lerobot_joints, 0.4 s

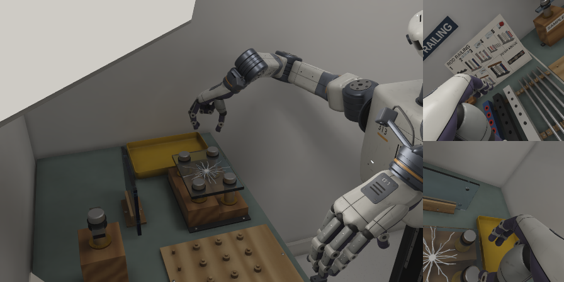R joints 74 80 -53 128 62 -93 73, 478 -373 1004, 10 5 -99, 86 -50 6, 50, tips 15 14 124, 24 79 125, 6 79 125, -10 40 66, -21 39 59. L joints 107 68 -63 116 87 -101 46, 460 306 1137, 0 0 -100, -100 0 0, 96, tips 15 12 123, 21 -106 124, 4 -106 125, -13 -107 122, -28 -104 102. Torso joints 596. Base. Camera 798 692 1596, -26 -83 -50, -96 30 0
{"right_j1.pos": 73.7, "right_j2.pos": 79.9, "right_j3.pos": -53.1, "right_j4.pos": 127.7, "right_j5.pos": 62.1, "right_j6.pos": -92.7, "right_j7.pos": 72.9, "right_grip.pos": 52, "right_thumb_x.pos": 14.7, "right_thumb_y.pos": 14.4, "right_thumb_z.pos": 124.0, "right_index_x.pos": 23.6, "right_index_y.pos": 79.0, "right_index_z.pos": 125.4, "right_middle_x.pos": 5.9, "right_middle_y.pos": 78.9, "right_middle_z.pos": 124.8, "right_ring_x.pos": -9.9, "right_ring_y.pos": 40.0, "right_ring_z.pos": 66.5, "right_little_x.pos": -20.8, "right_little_y.pos": 38.9, "right_little_z.pos": 59.3, "left_j1.pos": 106.6, "left_j2.pos": 68.1, "left_j3.pos": -62.7, "left_j4.pos": 116.4, "left_j5.pos": 86.9, "left_j6.pos": -100.6, "left_j7.pos": 46.2, "left_grip.pos": 100, "left_thumb_x.pos": 15.1, "left_thumb_y.pos": 12.0, "left_thumb_z.pos": 123.1, "left_index_x.pos": 21.1, "left_index_y.pos": -105.7, "left_index_z.pos": 124.2, "left_middle_x.pos": 4.0, "left_middle_y.pos": -106.2, "left_middle_z.pos": 125.3, "left_ring_x.pos": -12.5, "left_ring_y.pos": -106.9, "left_ring_z.pos": 121.5, "left_little_x.pos": -28.1, "left_little_y.pos": -104.4, "left_little_z.pos": 102.2, "t1.pos": 595.8, "forward.pos": 0.0, "left.pos": 0.0, "turn_left.pos": 0.0}

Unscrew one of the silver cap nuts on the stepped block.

{"right_j1.pos": 75.4, "right_j2.pos": 77.7, "right_j3.pos": -53.0, "right_j4.pos": 127.7, "right_j5.pos": 64.6, "right_j6.pos": -100.2, "right_j7.pos": 70.6, "right_grip.pos": 52, "right_thumb_x.pos": 14.6, "right_thumb_y.pos": 14.1, "right_thumb_z.pos": 124.1, "right_index_x.pos": 23.5, "right_index_y.pos": 79.1, "right_index_z.pos": 125.5, "right_middle_x.pos": 6.4, "right_middle_y.pos": 79.0, "right_middle_z.pos": 124.9, "right_ring_x.pos": -10.0, "right_ring_y.pos": 40.0, "right_ring_z.pos": 66.7, "right_little_x.pos": -20.9, "right_little_y.pos": 38.8, "right_little_z.pos": 59.8, "left_j1.pos": 106.6, "left_j2.pos": 68.1, "left_j3.pos": -62.7, "left_j4.pos": 116.4, "left_j5.pos": 86.9, "left_j6.pos": -100.6, "left_j7.pos": 46.2, "left_grip.pos": 100, "left_thumb_x.pos": 15.1, "left_thumb_y.pos": 12.0, "left_thumb_z.pos": 123.1, "left_index_x.pos": 21.1, "left_index_y.pos": -105.7, "left_index_z.pos": 124.2, "left_middle_x.pos": 4.0, "left_middle_y.pos": -106.2, "left_middle_z.pos": 125.3, "left_ring_x.pos": -12.5, "left_ring_y.pos": -106.9, "left_ring_z.pos": 121.5, "left_little_x.pos": -28.1, "left_little_y.pos": -104.4, "left_little_z.pos": 102.2, "t1.pos": 595.8, "forward.pos": 0.0, "left.pos": 0.1, "turn_left.pos": 0.0}
